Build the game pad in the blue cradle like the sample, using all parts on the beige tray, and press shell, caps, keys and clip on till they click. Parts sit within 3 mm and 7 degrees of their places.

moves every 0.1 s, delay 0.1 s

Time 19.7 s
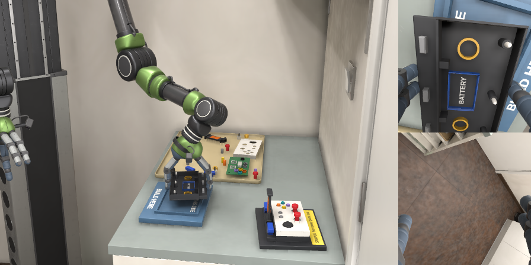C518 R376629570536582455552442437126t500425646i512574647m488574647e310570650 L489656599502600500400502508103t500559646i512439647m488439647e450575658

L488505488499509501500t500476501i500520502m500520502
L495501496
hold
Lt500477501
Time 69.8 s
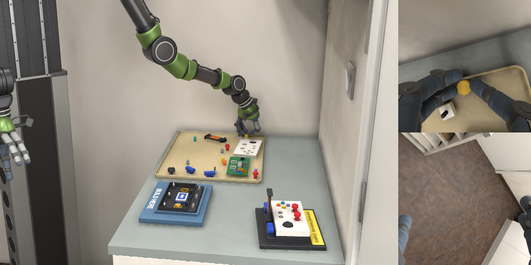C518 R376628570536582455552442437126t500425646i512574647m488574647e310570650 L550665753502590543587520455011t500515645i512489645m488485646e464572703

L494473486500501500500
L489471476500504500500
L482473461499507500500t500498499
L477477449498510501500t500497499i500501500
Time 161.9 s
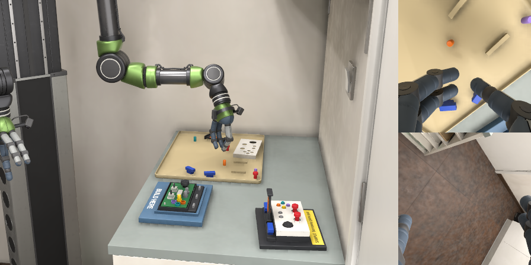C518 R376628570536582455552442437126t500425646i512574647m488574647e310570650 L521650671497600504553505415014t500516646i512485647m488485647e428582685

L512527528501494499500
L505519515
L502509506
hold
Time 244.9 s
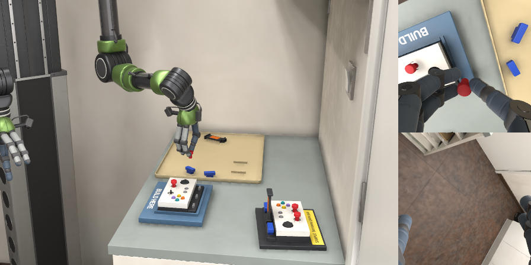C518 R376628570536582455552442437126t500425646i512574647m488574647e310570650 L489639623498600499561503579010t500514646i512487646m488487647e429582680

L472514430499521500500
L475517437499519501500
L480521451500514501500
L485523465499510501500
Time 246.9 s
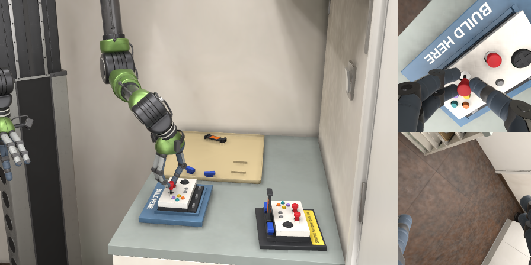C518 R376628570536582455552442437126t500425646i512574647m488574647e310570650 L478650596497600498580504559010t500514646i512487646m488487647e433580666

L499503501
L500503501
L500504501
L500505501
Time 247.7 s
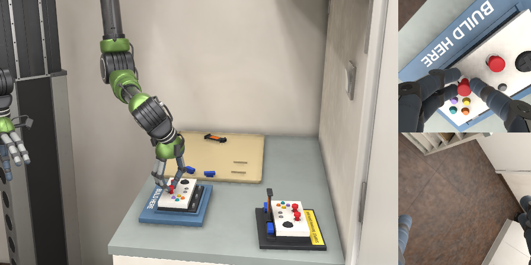C518 R376628570536582455552442437126t500425646i512574647m488574647e310570650 L478653596497600498580504559010t500514646i512487646m488487647e433580665

hold
Lt500500499m500500499
Lt500499500m500501500
Lt500501500i500498500m500499500
Lt500503500i500497500m500498500
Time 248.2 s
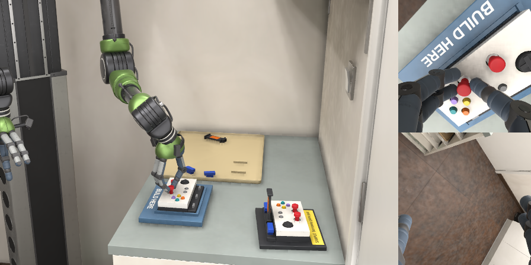C518 R376628570536582455552442437126t500425646i512574647m488574647e310570650 L478653596497600498580504559012t500515646i512487646m488485648e433580665

Lt500504500i500495500m500497500
Lt500505499m500495499
Lm500497499
Lt500501499m500499499
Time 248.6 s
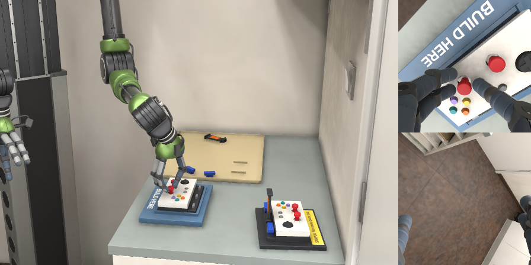C518 R376628570536582455552442437126t500425646i512574647m488574647e310570650 L478653596497600498580504559021t500520645i512482646m488481647e433580665

L500496501
L500489501t500499500
L498483498502500497500
L494481493505501493500
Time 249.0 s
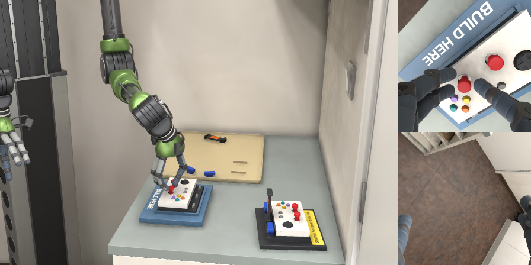C518 R376628570536582455552442437126t500425646i512574647m488574647e310570650 L478650596498600498580503559021t500519645i512482647m488481647e433580666

L490487489507501490500
L489500488508500489500
L491508490506500491500
L495511494504500495500
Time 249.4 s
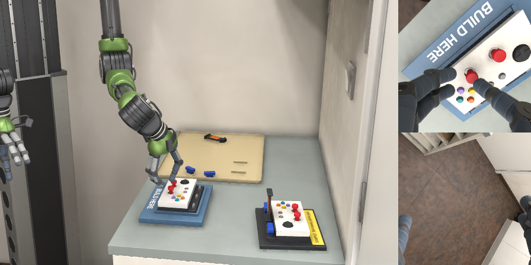C518 R376628570536582455552442437126t500425646i512574647m488574647e310570650 L475648593510599507580488559021t500519645i512482647m488481647e432578660

L498509499
L500507501
L500507502
L499508502
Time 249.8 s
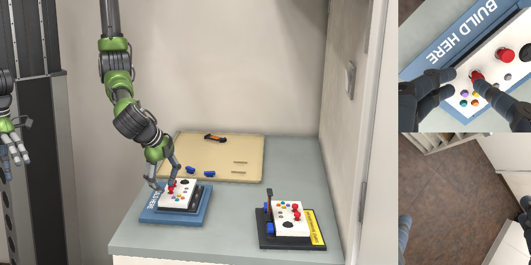C518 R376628570536582455552442437126t500425646i512574647m488574647e310570650 L475651592512599508580486558020t500519645i512482647m488481647e432578658

L499511502t500501501
L499513502
L499513503
hold
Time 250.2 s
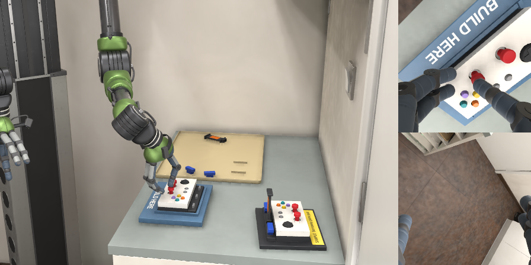C518 R376628570537581455552442437126t500425646i512574647m488574647e310570650 L475651592513599509580484558021t500519644i512482647m488481647e432578657

hold
Lt500501502
hold
L499512503t500501503
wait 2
L500499503t500506502i500495500m500495500
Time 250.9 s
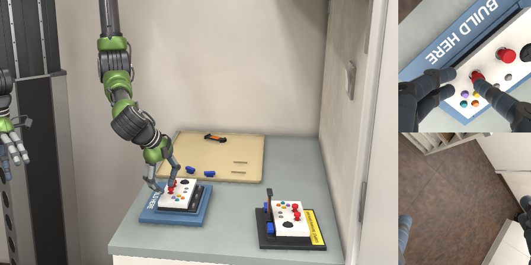C518 R376628570537581455552442437126t500425646i512574647m488574647e310570650 L475651592514599509580484558021t500520645i512482647m488481647e432578657

L501487504499499502500t500513502i500490500m500490500
L504482508495492500500t500515501
L508480512491484498500t500510500
L510486518486474496500t500501499i500497500
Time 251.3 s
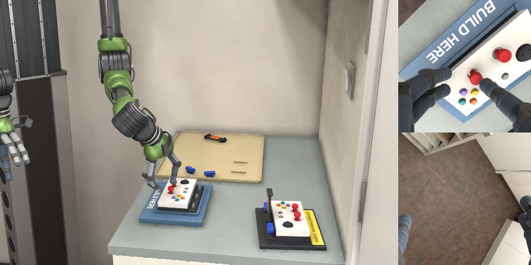C518 R376629570536582455552442437126t500425646i512574647m488574647e310570650 L475647593513599507577486563041t500532647i512473647m488473647e432579661

L511490521483468495500
L512494523481464494500t500497499
L513495523480462495500t500498499
L513497523479461496500
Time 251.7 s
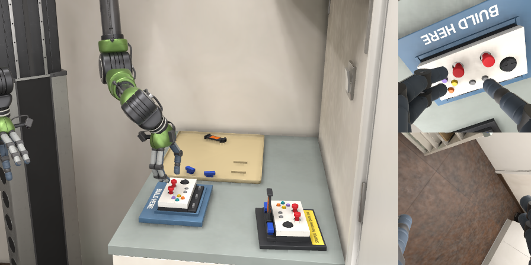C518 R376628570536582455552442437126t500425646i512574647m488574647e310570650 L480644599519598492547498588042t500531646i512472647m488471647e431581670

L512497523478460497500
L511498524477460498500
L511498524477461499500
L510499525477461501500
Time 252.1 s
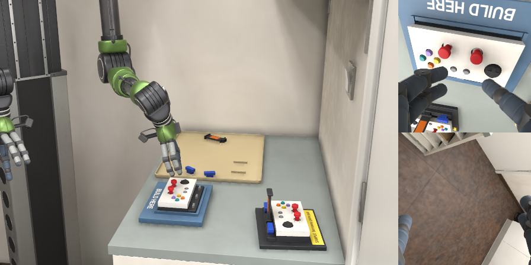C518 R376628570536582455552442437126t500425646i512574647m488574647e310570650 L484643607529593478502523597041t500530645i512472647m488471647e428582680

L510499524476461502500
L509500525476461504500
L509500525477462505500
L508500525477462507500
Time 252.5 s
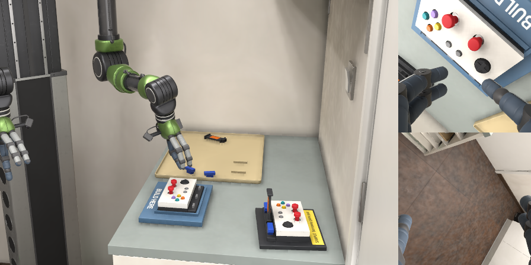C518 R376628570536582455552442437126t500425646i512574647m488574647e310570650 L488643615539586468459547578041t500530645i512472647m488471647e422582689

L508500525477462509500
L507501525478462510500
L507501525479462511500
L506501524480462513500
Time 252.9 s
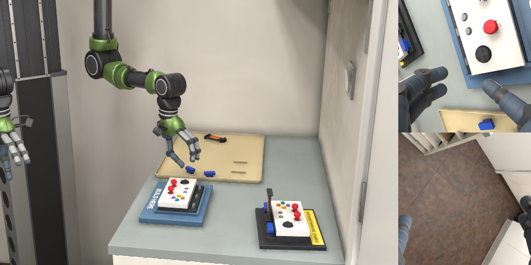C518 R376628570536582455552442437126t500425646i512574647m488574647e310570650 L491643623545582465426557537041t500530645i512472647m488471647e414581694

L506501524481462515500
L506502524482462516500
L505503524483462517500
L505503524485461518500
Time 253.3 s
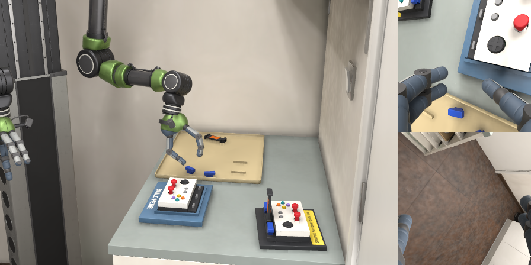C518 R376628570536582455552442437126t500425646i512574647m488574647e310570650 L494644631546583467411544487041t500530645i512472647m488471647e408580693

L504502523486461520500
L503503523488461521500
L503503523489462521500
L502504522491462521500
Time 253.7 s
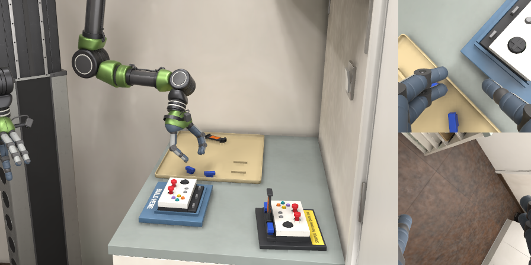C518 R376628570536582455552442437126t500425646i512574647m488574647e310570650 L495645640539588474421517441041t500530645i512472647m488471647e406580690

L502504522493462522500
L501505521494461522500
L501505521496461522500
L500506520497461522500
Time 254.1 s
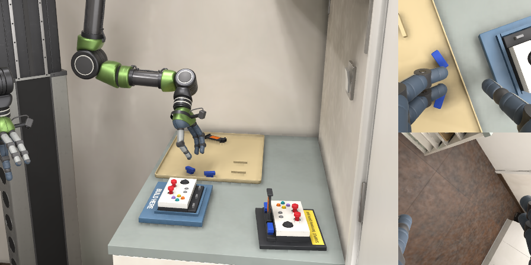C518 R376628570536582455552442437126t500425646i512574647m488574647e310570650 L496646647525595481455494411041t500530645i512472647m488471647e406580688

L500507520498461522500
L500509520500460522500
L500510520501461522500
L499512519502463520500
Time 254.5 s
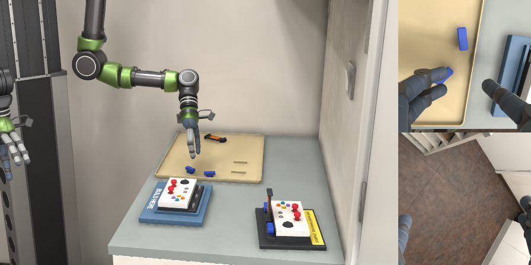C518 R376628570536582455552442437126t500425646i512574647m488574647e310570650 L495649654506599487503487401041t500530645i512472647m488471647e408580686

L499515517503466518500
L498519514503472515500
L498521511503480511500
L499516507502488506500
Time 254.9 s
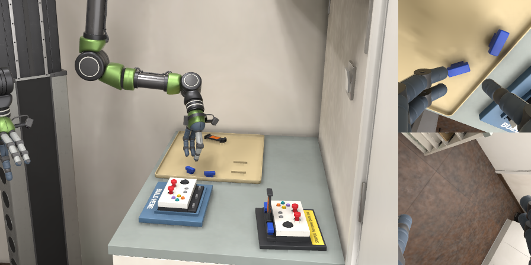C518 R376628570536582455552442437126t500425646i512574647m488574647e310570650 L495655660489599489542495409041t500530645i512472647m488471647e410581685

hold
hold
hold
hold
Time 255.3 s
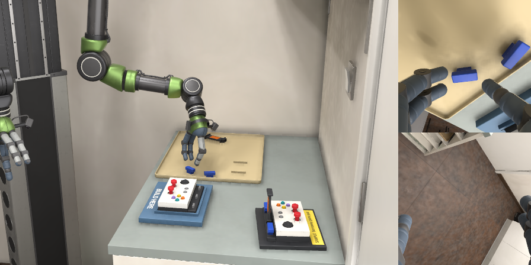C518 R376628570536582455552442437126t500425646i512574647m488574647e310570650 L495658661486599490549498413041t500530645i512472647m488471647e411581685

L499506500
L499512500
L499516500
L498516499
L498513499
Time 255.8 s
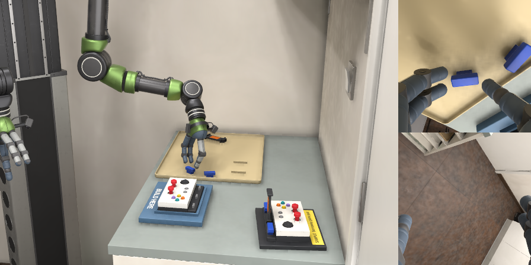C518 R376628570536582455552442437126t500425646i512574647m488574647e310570650 L495662661486599490549498413041t500530645i512472647m488471647e412581685

L498510499
hold
hold
hold
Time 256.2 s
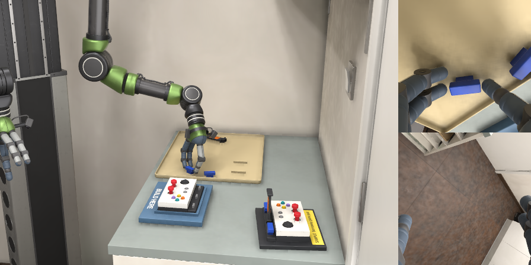C518 R376628570536582455552442437126t500425646i512574647m488574647e310570650 L494665661486599490549498413041t500530645i512472647m488471647e412581685

L500500500
hold
hold
Lt500496500i500504500m500504500
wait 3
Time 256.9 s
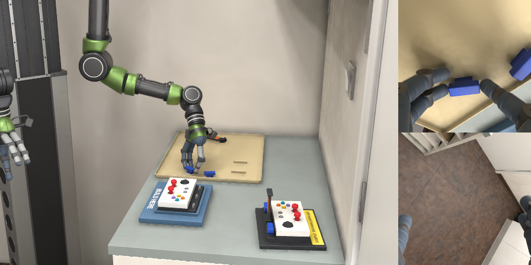C518 R376628570536582455552442437126t500425646i512574647m488574647e310570650 L494665661487599490549498413035t500527646i512475647m488474647e412581685

Lt500498500m500502500
Lt500497500m500503500
Lm500504500
Lt500497499m500505499
Lt500497499m500506499
Lm500507498
hold
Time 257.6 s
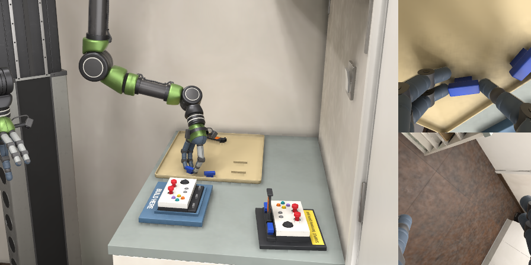C518 R376628570536582455552442437126t500425646i512574647m488574647e310570650 L494665661486599490549498413033t500525645i512476647m488475647e412581685

hold
L499488500
L499476500
L501464498500501500500
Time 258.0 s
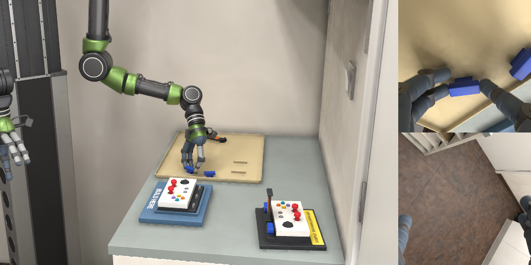C518 R376628570536582455552442437126t500425646i512574647m488574647e310570650 L494663661487599490549498413033t500526645i512476647m488476647e411581685

L502458495500503500500
L507453486501510500500
L512450475501517501500
L517455459500526501500
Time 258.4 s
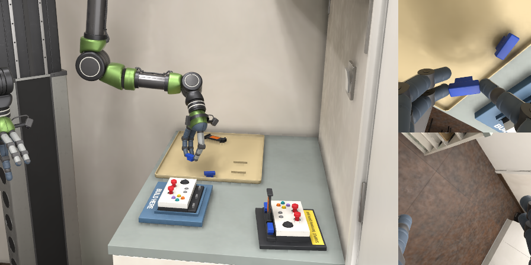C518 R376628570536582455552442437126t500425646i512574647m488574647e310570650 L495649658486599491543498410033t500526645i512476647m488476647e412581686

L519465447500532501500
L518478436500536501500
L515490431500537501500
L509504429499536501500
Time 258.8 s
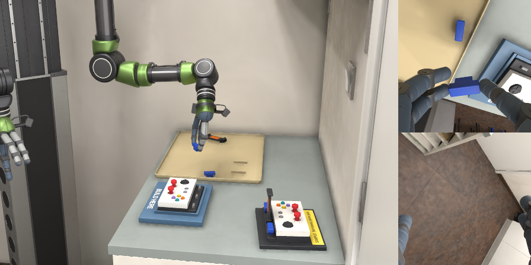C518 R376628570536582455552442437126t500425646i512574647m488574647e310570650 L501638640483599498506499400033t500526645i512476647m488476647e430582683

L503516432498533501500
L498529443498527501500
L496538456498521501500
L496540473498513500500
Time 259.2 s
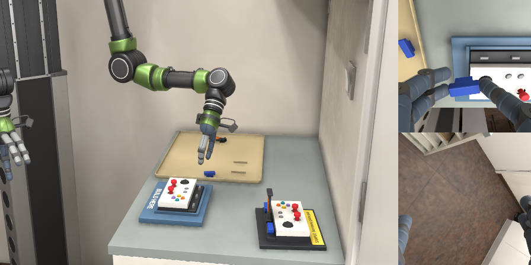C518 R376628570536582455552442437126t500425646i512574647m488574647e310570650 L503644618482598504469498405033t500526645i512476647m488476647e444579673

L497536486499507500500
L498524496
hold
hold
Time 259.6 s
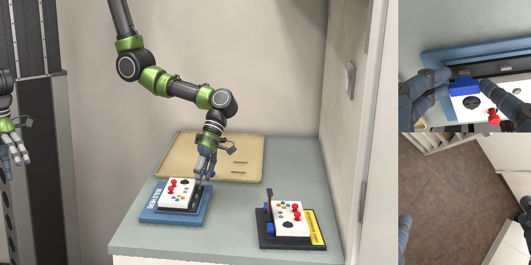C518 R376628570536582455552442437126t500425646i512574647m488574647e310570651 L502655612482598505461498408033t500526645i512476647m488476647e448578670

hold
hold
L500500500499500500500
L501501500
L501502500
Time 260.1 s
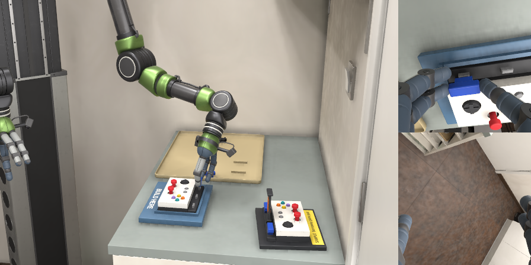C518 R376628570536582455552442437126t500425646i512574647m488574647e310570650 L502656612482598504461497408033t500526645i512476647m488476647e448578670

L500502501
L499502501
L499503501
L499503501
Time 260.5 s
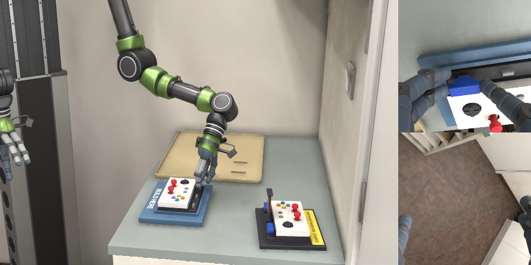C518 R376628570536582455552442437126t500425646i512574647m488574647e310570650 L502657612482598504461497408033t500526645i512476647m488476647e449578670

L499503500
hold
hold
L499501501
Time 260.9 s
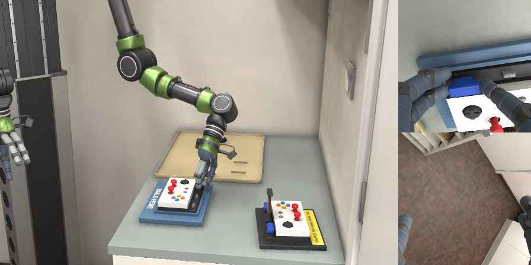C518 R376628570536582455552442437126t500425646i512574647m488574647e310570650 L502658612482598504461497408033t500526645i512476647m488476646e449578670

Lt500499500m500499500
hold
hold
Lt500499500
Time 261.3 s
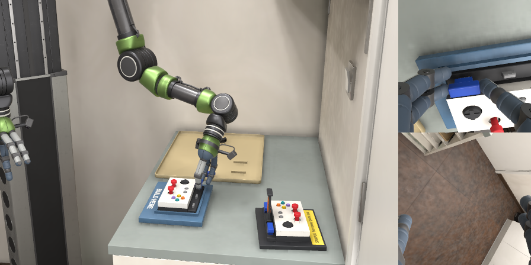C518 R376628570536582455552442437126t500425646i512574647m488574647e310570650 L502658612482598504461497408034t500526646i512476647m488474647e449578670

Lt500499500m500501500
Lt500502500i500498500m500499500
Lt500503500i500497500m500498500
Lt500503500i500496500m500497500
Lt500502500m500498500
hold
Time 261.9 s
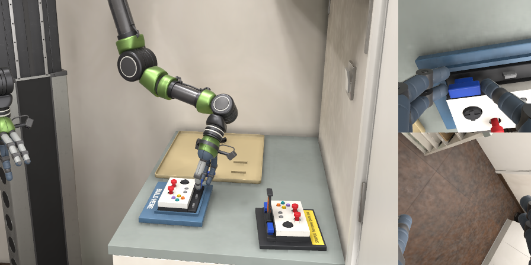C518 R376628570536582455552442437126t500425646i512574647m488574647e310570650 L502658612482598504461497408039t500529646i512473647m488472647e449578670

hold
L499489500
L499480502500500499500
L500480508499500495500
L501487517498500490500
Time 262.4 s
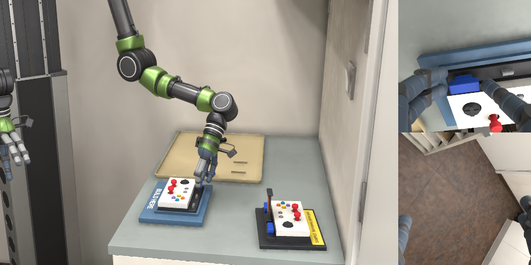C518 R376628570536582455552442437126t500425646i512574647m488574647e310570650 L502654612483598504461497408041t500529646i512472647m488472647e447579671

L502495522497500487500
L502500522497500486500
L501503515498500490500
L500506508
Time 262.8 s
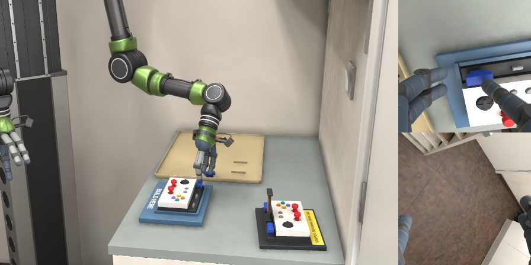C518 R376628570536582455552442437126t500425646i512574647m488574647e310570650 L504653619497600500460499408041t500529646i512472647m488472647e438581678

L500510503
L500513501
L499514501
L499514501
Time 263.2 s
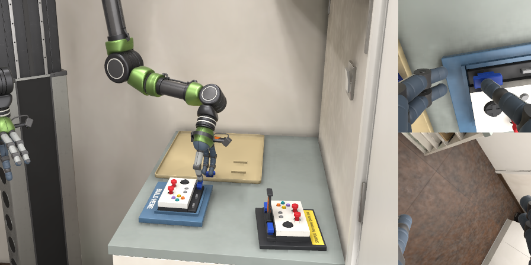C518 R376628570536582455552442437126t500425646i512574647m488574647e310570650 L504655620500600499460499408040t500529645i512472647m488472647e437581678

L499515502t500502501
L499518502
hold
Lt500504502
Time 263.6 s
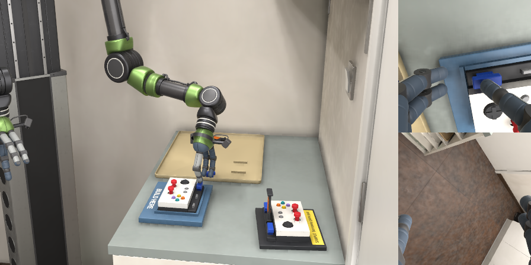C518 R375628570537581455551442437126t500425646i512574647m488574647e310570650 L503656620500600497460497408039t500527644i512472647m488472647e438581678

Lt500504503
Lt500505504
hold
Lt500506504
Lt500507504
